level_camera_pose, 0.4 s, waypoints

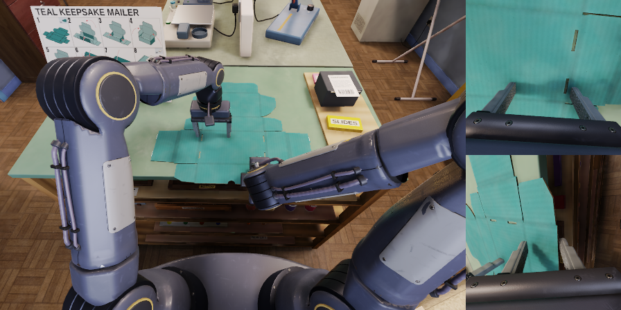R 66 564 327, 2 82 57, -2 57 -82, 52. L -65 562 490, 0 100 0, -100 0 3, 90. Base. Head 0 54. Camera 577, 0 81 58, 100 0 0
R516641332502582557498557418052 L484640372500600500400500503090 B500500500 E500500

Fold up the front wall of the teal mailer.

R517632335502582557498557418049 L484642372500600499400500503090
